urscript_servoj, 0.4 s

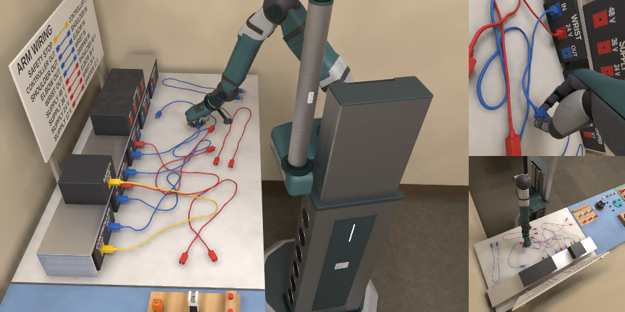R joints -54 35 124 -21 -42, 376 411 840, 45 -7 -89, 7 100 -5, 2, tips 14 34 123, 17 58 125, 6 45 63. Torso joints 616. Base. Camera -904 517 1814, 74 -14 -66, -18 -98 1
servoj([-0.9356, 0.6143, 2.1623, -0.3715, -0.7358])
rq_move(249)
set_thumb([0.014, 0.034, 0.123])
set_index([0.017, 0.058, 0.125])
set_middle([0.006, 0.045, 0.063])
set_torso([0.616])
set_base([0.000, 0.000, 0.0000])

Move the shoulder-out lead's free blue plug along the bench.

servoj([-0.8514, 0.7243, 1.9659, -0.2758, -0.7289])
rq_move(255)
set_thumb([0.019, 0.064, 0.110])
set_index([0.022, 0.030, 0.110])
set_base([0.000, 0.000, -0.0002])
